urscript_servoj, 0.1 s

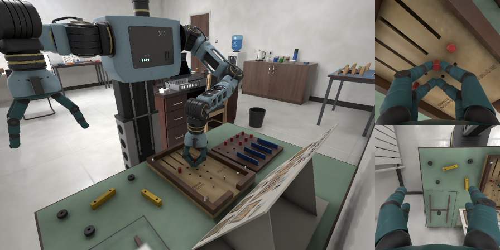R joints 83 111 -77 134 96 -92 -67, 289 -410 1079, 0 0 -100, 0 100 0, 112, tips 19 -66 131, 19 66 131, -19 66 131, -19 -66 131. L joints 52 17 -90 94 54 -81 -61, 351 -10 823, -3 -2 -100, 78 63 -4, 8, tips 19 10 130, 19 -14 130, -19 -7 128, -19 4 128. Torso joints 781. Base. Camera 786 -434 1256, -68 61 -41, 67 74 -2
servoj([1.4413, 1.9441, -1.3461, 2.3403, 1.6753, -1.6133, -1.1670]) # right
rq_move(0) # right
set_thumb([0.019, -0.066, 0.131]) # right
set_index([0.019, 0.066, 0.131]) # right
set_middle([-0.019, 0.066, 0.131]) # right
set_ring([-0.019, -0.066, 0.131]) # right
servoj([0.9005, 0.2907, -1.5684, 1.6427, 0.9448, -1.4182, -1.0690]) # left
rq_move(237) # left
set_thumb([0.019, 0.010, 0.130]) # left
set_index([0.019, -0.014, 0.130]) # left
set_middle([-0.019, -0.007, 0.128]) # left
set_ring([-0.019, 0.004, 0.128]) # left
set_torso([0.781])
set_base([0.000, 0.000, 0.0000])

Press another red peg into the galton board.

servoj([1.4407, 1.9400, -1.3459, 2.3374, 1.6750, -1.6141, -1.1660]) # right
servoj([0.8878, 0.2868, -1.5777, 1.6210, 0.9326, -1.3969, -1.0764]) # left
rq_move(255) # left
set_thumb([0.019, -0.002, 0.125]) # left
set_index([0.019, 0.006, 0.121]) # left
set_middle([-0.019, 0.005, 0.122]) # left
set_ring([-0.019, -0.008, 0.121]) # left
